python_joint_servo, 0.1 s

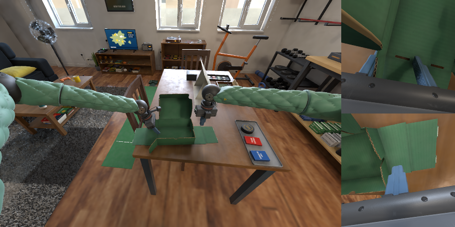R joints 85 51 -95 117 -96 81 -118, 675 -188 112, 0 5 -100, 8 -100 -5, 0. L joints 95 41 -120 108 95 -38 -25, 721 83 18, 5 -44 -90, -100 -7 -2, 61. Torso joints 624. Base. Head 0 40. Camera 147 -1 642, 76 0 -65, 0 -100 0
right.servo_j([1.475, 0.890, -1.652, 2.046, -1.683, 1.412, -2.054])
right.gripper.move(0.000)
left.servo_j([1.652, 0.711, -2.098, 1.888, 1.659, -0.665, -0.440])
left.gripper.move(0.061)
torso.move(0.624)
base.move(0.000, 0.000, 0.000)
head.move(-0.002, 0.700)

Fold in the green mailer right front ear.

right.servo_j([1.478, 0.936, -1.676, 1.998, -1.704, 1.422, -2.142])
left.servo_j([1.652, 0.709, -2.106, 1.892, 1.634, -0.655, -0.421])
torso.move(0.623)
